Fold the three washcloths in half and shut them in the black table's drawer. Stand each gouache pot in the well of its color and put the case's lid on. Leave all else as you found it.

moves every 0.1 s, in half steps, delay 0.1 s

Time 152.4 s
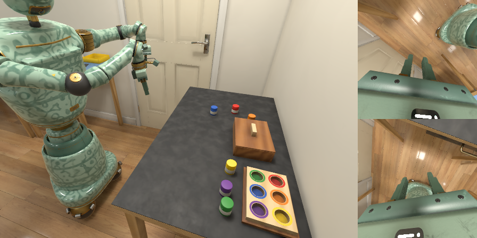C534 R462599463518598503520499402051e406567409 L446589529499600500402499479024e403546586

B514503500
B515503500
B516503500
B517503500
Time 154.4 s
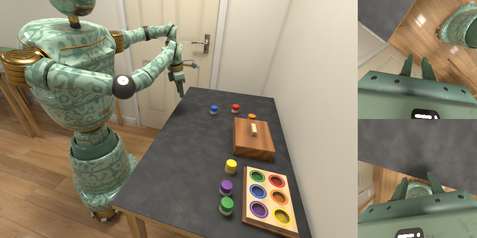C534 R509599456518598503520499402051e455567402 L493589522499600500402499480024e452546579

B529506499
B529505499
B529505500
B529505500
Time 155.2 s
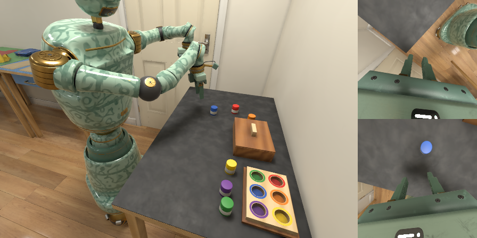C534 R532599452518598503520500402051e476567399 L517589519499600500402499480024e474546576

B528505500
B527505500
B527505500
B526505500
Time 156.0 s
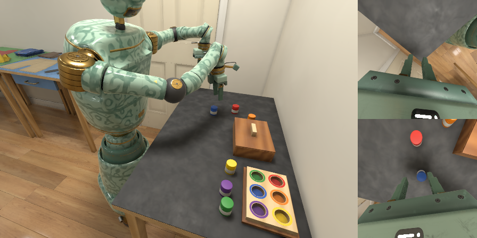C534 R555599449518598503520500402051e499567395 L539589515499600500402499480024e496546572

B522504500
B521504500
B520504500
B519504500
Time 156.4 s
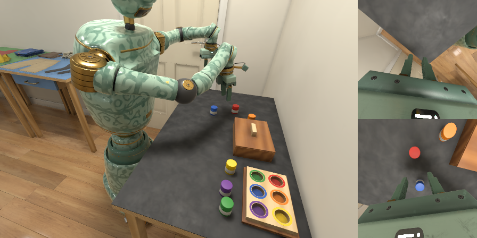C534 R564599447518598503520499402051e508567394 L549589514499600500402499480024e506546571

B517503500
B516503500
B515503500
B515502500
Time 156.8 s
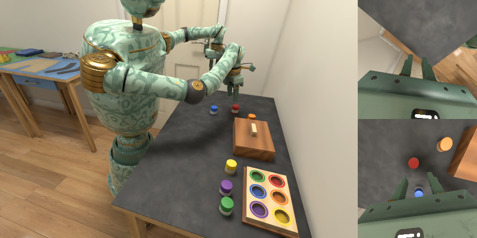C534 R572599446517598503520500402051e515567393 L556589513499600500402499480024e513546570

B513502500
B512502500
B510502500
B509502500
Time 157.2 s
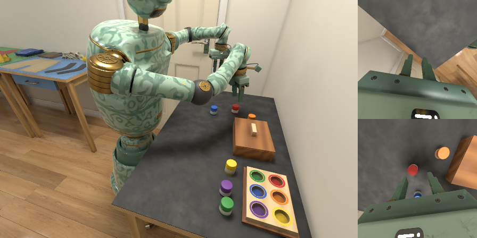C534 R577599445517598503520500402051e521567392 L562589512499600500402499480024e519546569

B507502500
B506501500
B505501500
hold
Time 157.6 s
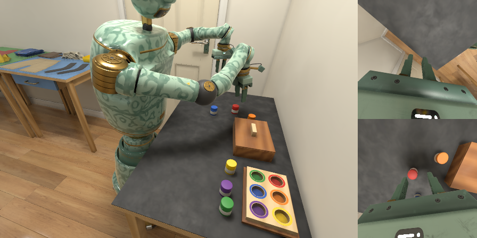C534 R581599445517598503520499402051e524567391 L565589511499600500402499480024e522546568

B502500500
hold
hold
hold
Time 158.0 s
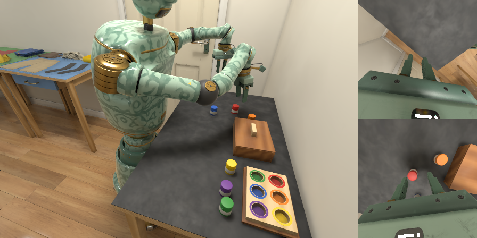C534 R581599445518598503520500402051e525567391 L566589511499600500402499480024e523546568

hold
R498504505
R496512510
R492518516
R492522518
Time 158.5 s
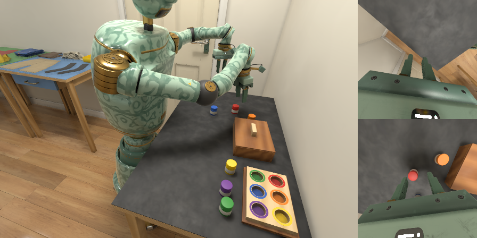C534 R581600446517598503520500402051e525567392 L566589511499600500402499480024e523546568

R492526516500498500500
R495528513
R495528509
R497528503
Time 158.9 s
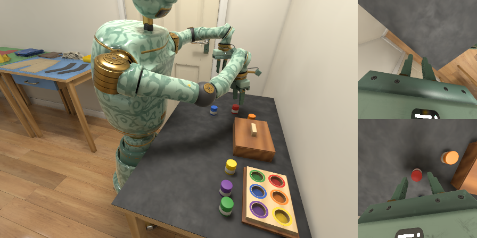C534 R580606449517598503521499402051e524571394 L566589511499600500402499480024e523546568

R496528502
R498528501
R498528501
R500526500
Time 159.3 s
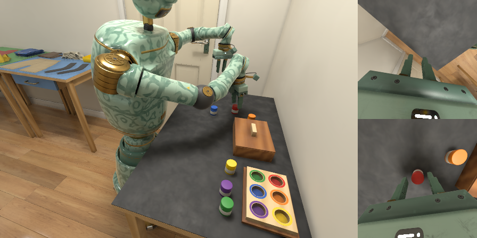C534 R580613450517598503521499402051e523574395 L566589511499600500402499480024e523546568

R499518498
R499514498
hold
hold
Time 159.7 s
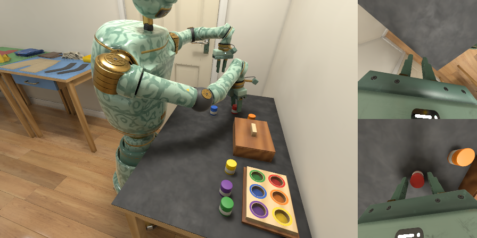C534 R580617450517598503521500402051e522576394 L566589511499600500402499480024e523546568

R498498501
hold
R500500500501500502495
hold
R500498500500500500495
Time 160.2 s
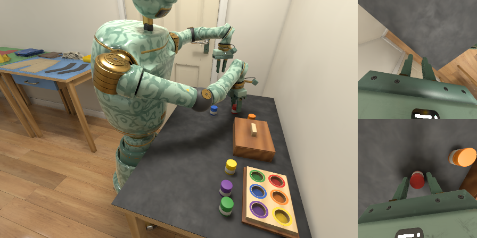C534 R580617450517599503521500402046e522575395 L566589511499600500402499480024e523546568

hold
R498498501500500500495
hold
R498498501500500500495
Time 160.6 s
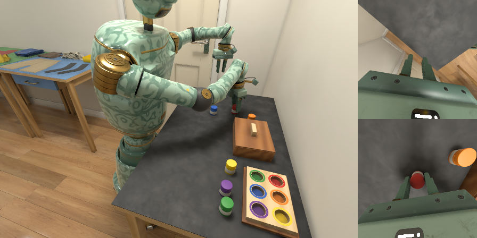C534 R580617450517599503521500402036e522575395 L566589511499600500402499480024e523546568

hold
R499500498500500500495
R499500498
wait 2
R500478500
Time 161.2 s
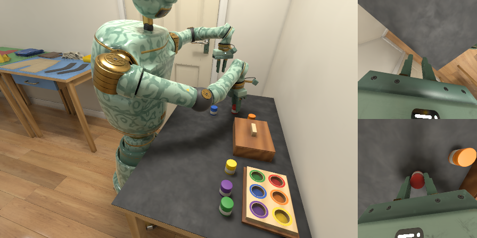C534 R580617450517599503521500402033e522575395 L566589511499600500402499480024e523546568

R499458498
R498440496501498497500
R501434491501500497500
R500438478500504500500
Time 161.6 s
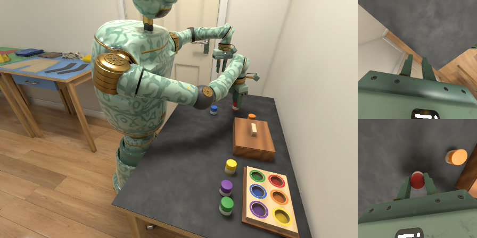C534 R580608449518598504521500402033e524571393 L566589511499600500402499480024e523546568

R500448463500508500500
R498456442500508500500
R497464425498508501500
R497470415498508501500
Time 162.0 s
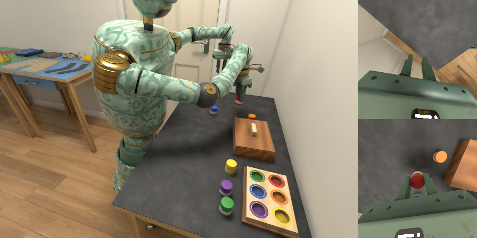C534 R580598442518598503517500401033e525568387 L566589511499600500402499480024e523546568

R497478415501510502500
R498488416501510502500
R499496420498510501500e489506442
R501500424498512501500
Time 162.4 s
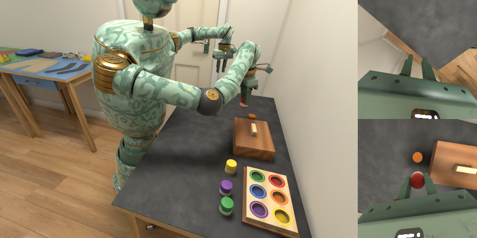C534 R579593425518598502511501401033e525566371 L566589511499600500402499480024e523546568

R501500424500512500500
R503500423500512500500
R505500422500510500500
R505500422498510501500e483504455
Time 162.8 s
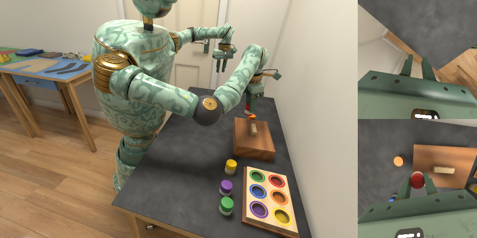C534 R580594408518598501502500400033e522567360 L566589511499600500402499480024e523546568

R504498420498510501500e482506458
R504500420500512500500e481504460
R504500420500512500500e479502461
R505500422500512500500e481502465
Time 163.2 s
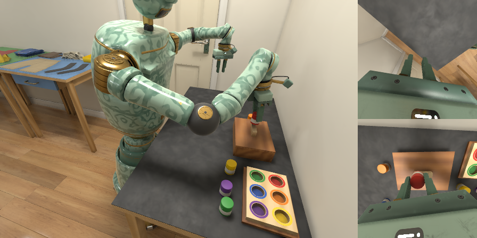C534 R581594392518598499495500400033e518568351 L566589511499600500402499480024e523546568

R505498422498512501500e482502466
R505498422498512501500
R503498423500510500500
R502500426500510500500
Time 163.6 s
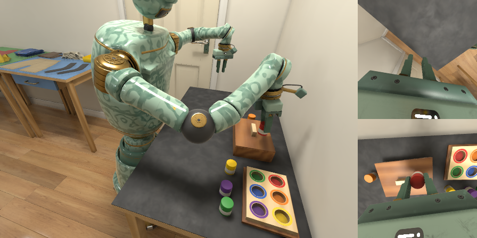C534 R582594375517598497486500401033e514569343 L566589511499600500402499480024e523546568

R500504426500510500500
R501510428499510498500
R501518428499510498500
R501526428498510501500e482520488
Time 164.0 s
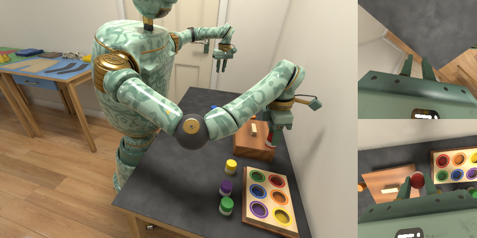C534 R583595360517598497479501402033e510569337 L566589511499600500402499480024e523546568

R499530429498510501500
R498532438500508500500
R499528446500506500500
R498524460500506500500
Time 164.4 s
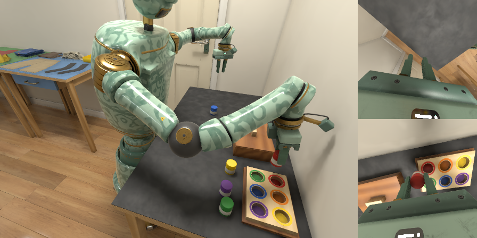C534 R583602344517598496472501404033e506573334 L566589511499600500402499480024e523546568

R498516470
R498508484
R500502494
hold
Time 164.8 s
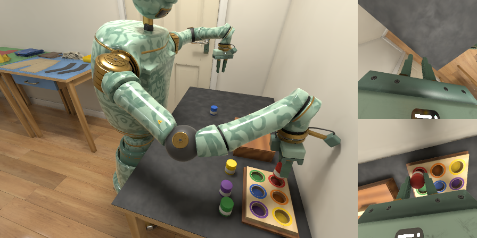C534 R583605338517598495470501405033e504574334 L566589511499600500402499480024e523546568

hold
R498498501
hold
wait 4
R497502499
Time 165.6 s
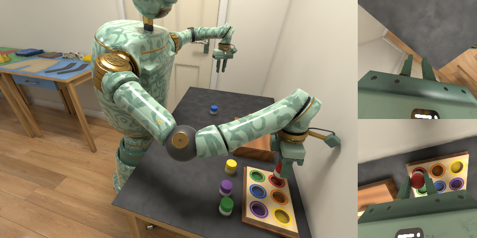C534 R583605338517598495470500405033e504574334 L566589511499600500402499480024e523546568

R497506499
R497508497
R497506497
R497506497
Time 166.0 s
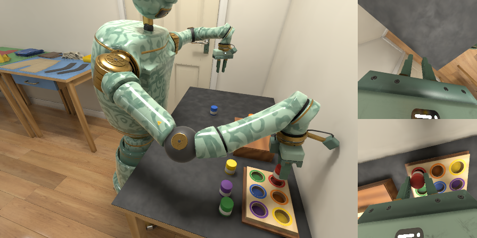C534 R582606338517598495470500405033e504575333 L566589511499600500402499480024e523546568

R497508497
R498508496
R499506498
R498506501
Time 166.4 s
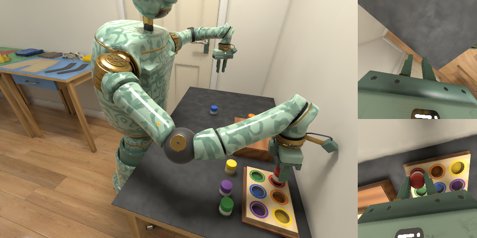C534 R582608337517598495470500405033e503576333 L566589511499600500402499480024e523546568

R498506501
R498506501
R500504500
R500504500
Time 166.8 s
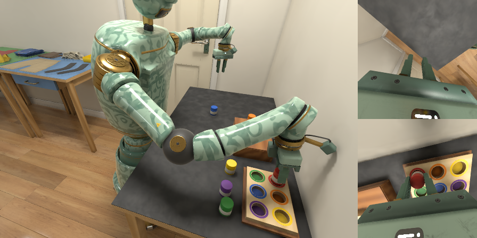C534 R582610337517598495470500405033e503577333 L566589511499600500402499480024e523546568

R500504500
R498506501
R498506501
R498506501
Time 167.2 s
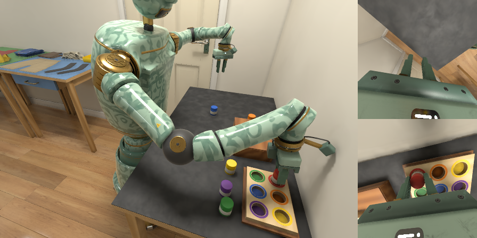C534 R582611337517598495470500405033e503577334 L566589511499600500402499480024e523546568

R498506501
R500506500
R500504500
R498504501
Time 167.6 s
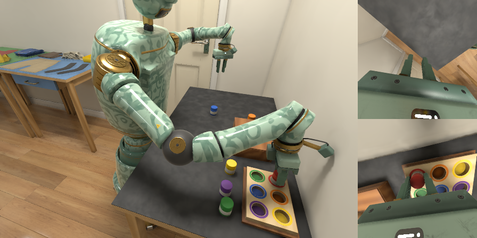C534 R582613337517598495470500405033e503578334 L566589511499600500402499480024e523546568

R498506501
hold
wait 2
R500500500
hold
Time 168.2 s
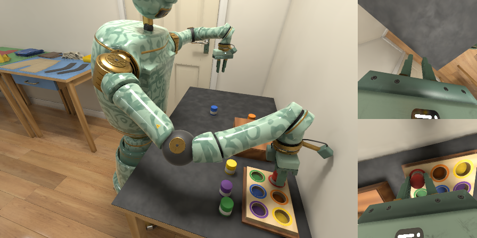C534 R582613337517598495470500405033e502579334 L566589511499600500402499480024e523546568

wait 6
R500500500500500500510
hold
hold
R498498501
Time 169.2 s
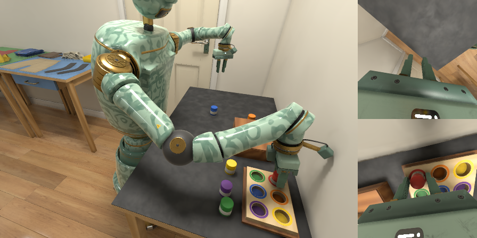C534 R582614337517598495470500405043e503579334 L566589511499600500402499480024e523546568

hold
hold
hold
R499488498
R499476498
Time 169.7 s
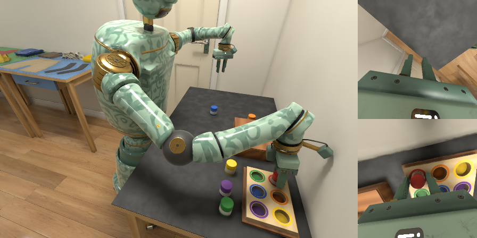C534 R582613337517598495470500405043e503579334 L566589511499600500402499480024e523546568

R499466498499502498500
R498464501
R499466509500498500500
R500470520500494500504
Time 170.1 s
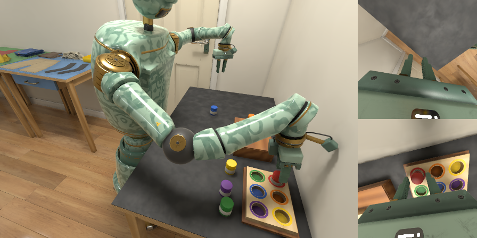C534 R582606338517598495470500405043e503575333 L566589511499600500402499480024e523546568

R503472544500492500500
R502474568500490500500
R505480589500490500500
R506482597500490500503
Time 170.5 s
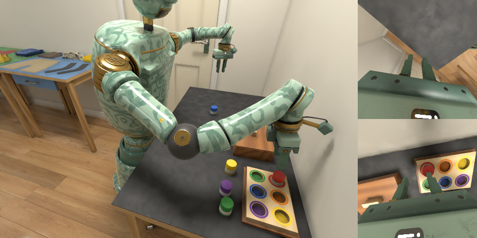C534 R582601348518598496475500403047e505573334 L566589511499600500402499480024e523546568

R506488597501490502500
R507492595501488502500e530498542
R509496589500486500500e529502544
R509498589500484500500e527502545
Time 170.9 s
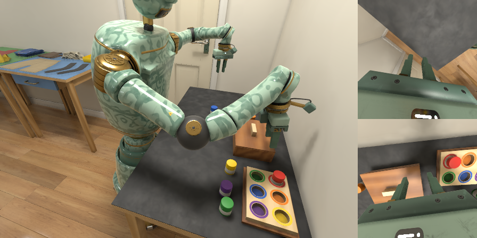C534 R584599368517598497483500401050e512572341 L566589511499600500402499480024e523546568

R509500589500484500500e526500548
R510500591502484499500e527500554
R511498593502482499500e526498556
R510498591500482500500e526496558
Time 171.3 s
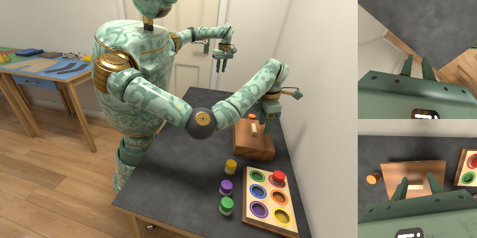C534 R587599390517598499496500400050e519572355 L566589511499600500402499480024e523546568

R513498588500482500500e523494562
R513498583502484499500e521494561
R511498580502484499500
R511502573500484500500
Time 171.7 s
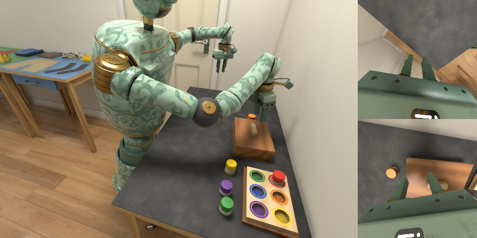C534 R589599406517599501507500400050e522571364 L566589511499600500402499480024e523546568

R514508570500486500500
R513516568502488499500
R510524561501490497500
R508532551501492497500
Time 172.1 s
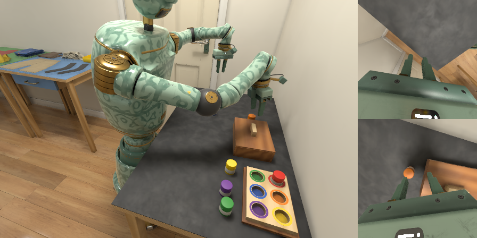C534 R592603422517599503518500402050e525569380 L566589511499600500402499480024e523546568

R506536530
R503534512500498500500
R499530503500498500500
R498530501
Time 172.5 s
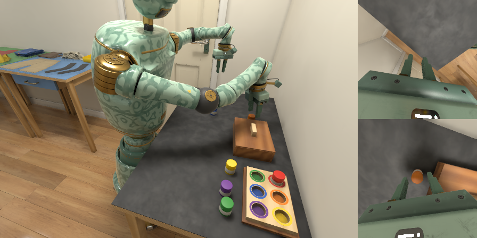C534 R593609426517599503520500402050e525571384 L566589511499600500402499480024e523546568

R497530499
R499528498
R500522500
R498516501
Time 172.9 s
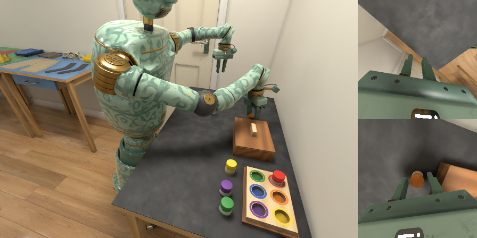C534 R593616426517598503521500402050e524574384 L566589511499600500402499480024e523546568

R498508501
hold
hold
hold
R499498498500500500495
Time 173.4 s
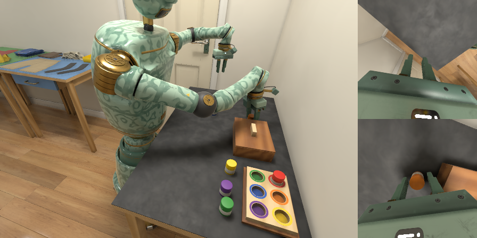C534 R593617426517598503521500402050e523575384 L566589511499600500402499480024e523546568

hold
R498498501500500500495
R498500501
R498500501500500500495
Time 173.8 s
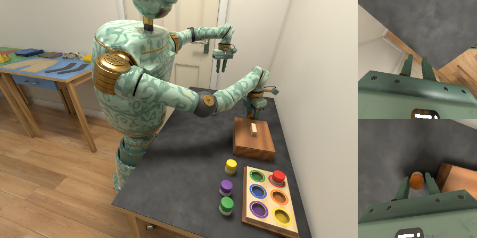C534 R593617426517598503521500402040e523575384 L566589511499600500402499480024e523546568

hold
R500498500500500500495
hold
hold
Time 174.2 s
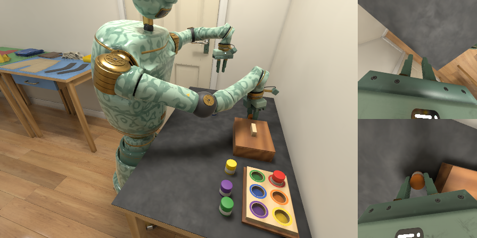C534 R593617426517599503520500402033e523575384 L566589511499600500402499480024e523546568

hold
R498498501500500500495
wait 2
R499484498
R499468498
R499456498
R498454501
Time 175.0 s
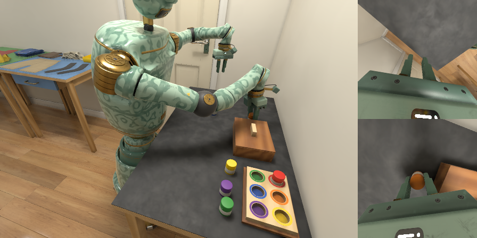C534 R593614426517598503521500402033e524573384 L566589511499600500402499480024e523546568

R498452501
R497454497
R495454487499502498500
R489456474500506500500
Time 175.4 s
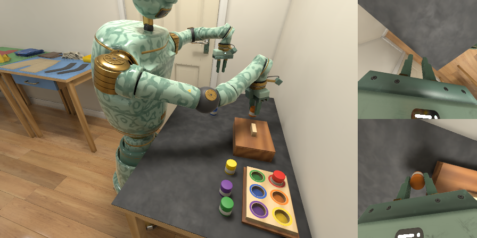C534 R592605426517598503521500402033e525569383 L566589511499600500402499480024e523546568

R483456453500508500500
R479460433500510500500
R476472421500510500500
R475484419501510502500
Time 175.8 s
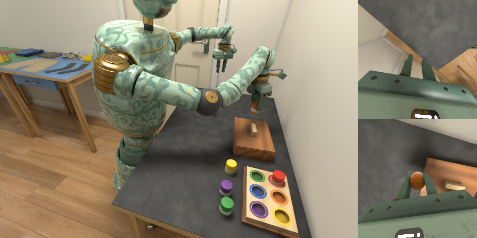C534 R589595415518598503514500401033e524568370 L566589511499600500402499480024e523546568

R476494421499512503500
R478498420498514501500
R478500416498516501500e475508435
R475502415501516502500e471510436
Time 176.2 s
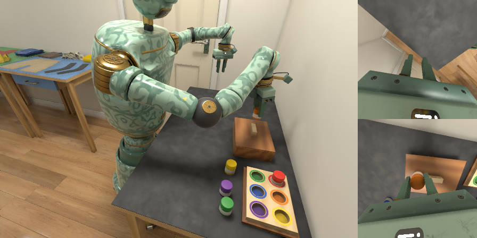C534 R584594398518598501505500400033e520569355 L566589511499600500402499480024e523547568

R477502412501514502500e468506438
R477500414500514500500e467502440
R477498414500514500500e465500443
R477500414498514501500e465500447
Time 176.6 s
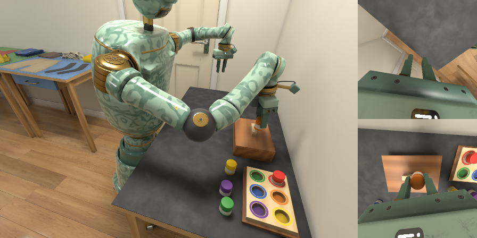C534 R580594382518598500496500400033e515570345 L566589511499600500402499480024e523546568

R480498415498514501500e467500451
R481498417500516500500e466500456
R483500418500514500500e466500460
R485502417498510501500e466502466
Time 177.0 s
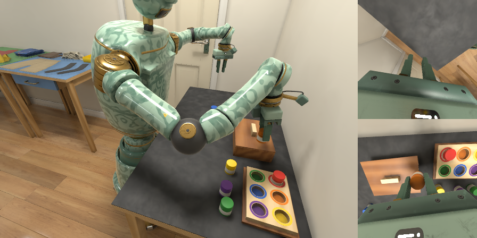C534 R576594364518598498485500401033e507570335 L566589511499600500402499480024e523547568

R488506414498510501500e471506471
R493508414500510500500e473508477
R498512416500508500500
R499514420500508500500
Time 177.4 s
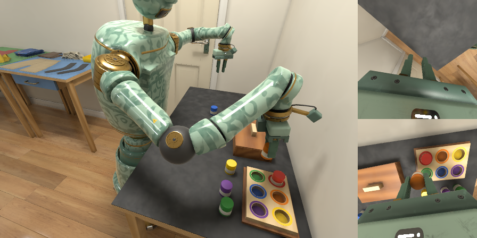C534 R574595344517598497477501403033e500572328 L566589511499600500402499480024e523546568

R501514430498508501500
R504516442498508501500
R507518454500506500500
R507520465499504498500
